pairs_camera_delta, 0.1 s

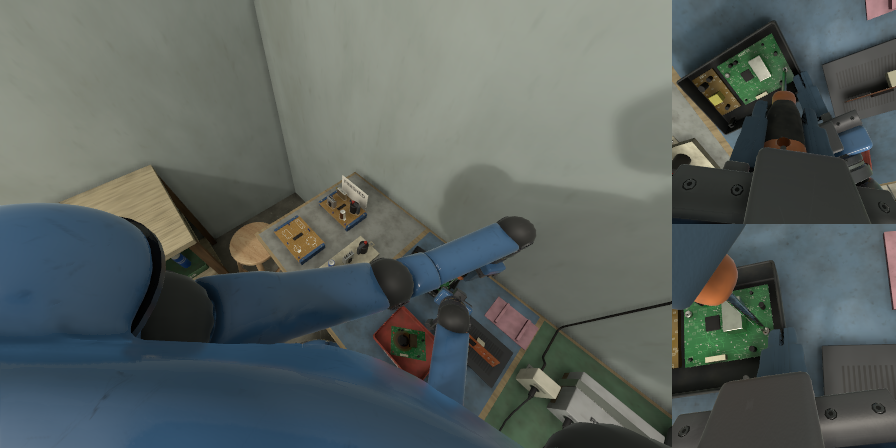R 401 243 774, 45 -1 89, 75 55 -37, 2. L 401 146 690, 0 56 83, 17 81 -56, 33. Base. Camera 1622, 0 -56 -83

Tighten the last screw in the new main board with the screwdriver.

R: position x=+0 y=+0 z=+0 rotation rx=-0.1 ry=-0.1 rz=+0.0 grip=-2 | L: position x=+1 y=+0 z=-1 rotation rx=+0.0 ry=-15.5 rz=-22.7 grip=-10
